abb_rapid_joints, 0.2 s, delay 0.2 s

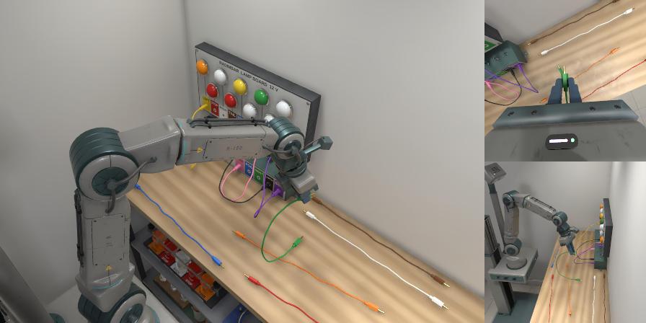R joints -8 6 -28 102 2 53 0, 529 -156 253, 32 -13 -94, -35 -94 1, 12. Torso joints 453. Base. Camera -47 -486 960, 54 50 -68, 69 -72 1
MoveAbsJ [-7.9,5.9,-27.8,101.8,2.4,52.9,0.0], vmax, fine, tool0;
g_MoveTo 12.3;
Set_torso [453.3];
Set_base [0.0,0.0,0.0];

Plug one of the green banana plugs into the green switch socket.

MoveAbsJ [-16.9,5.0,-19.6,105.0,-1.1,50.2,7.2], vmax, fine, tool0;
g_MoveTo 0.3;
